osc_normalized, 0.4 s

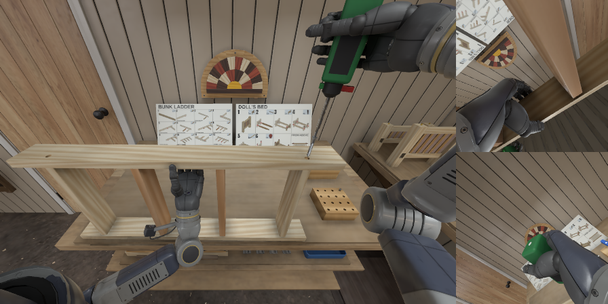R 465 -56 1411, 31 95 -5, 95 -31 3, 1, tips 14 27 127, 23 48 113, 4 38 106, -12 47 117, -34 84 110. L 404 207 1155, 0 2 100, -97 -23 1, 63, tips 15 -9 124, 20 -87 125, 4 -87 126, -13 -87 121, -27 -80 109. Base. Head 12 36. Camera 119 19 1409, 79 17 -59, 21 -98 0

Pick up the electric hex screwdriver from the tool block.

[0.003, -0.001, -0.068, 0.000, 0.000, 0.000, 1.00, 0.000, 0.000, 0.000, 0.000, 0.000, 0.000, 0.000, 0.000, 0.000, 0.000, 0.000, 0.000, 0.000, 0.000, 0.000, 0.000, 0.000, 0.000, 0.000, 0.000, 0.000, 0.00, 0.000, 0.000, 0.000, 0.000, 0.000, 0.000, 0.000, 0.000, 0.000, 0.000, 0.000, 0.000, 0.000, 0.000, 0.000, 0.000, 0.000, 0.000, 0.000, 0.000]
